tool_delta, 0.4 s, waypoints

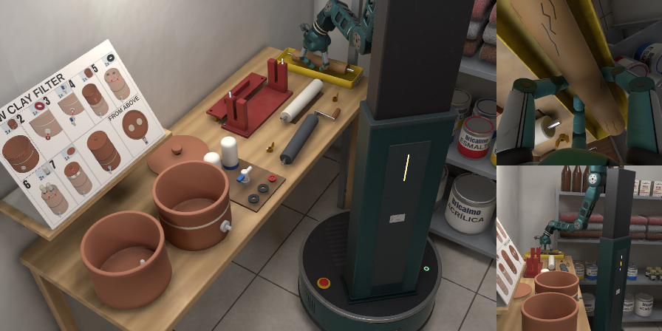R 193 1204 1822, 8 99 11, 100 -8 -3, 41, tips 0 -22 149, 36 21 153, -19 11 149. Base. Camera 2021, -4 68 73, 100 6 0

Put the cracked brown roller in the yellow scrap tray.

R498499516500501499485t500507497i474485491m511494495 B500500500
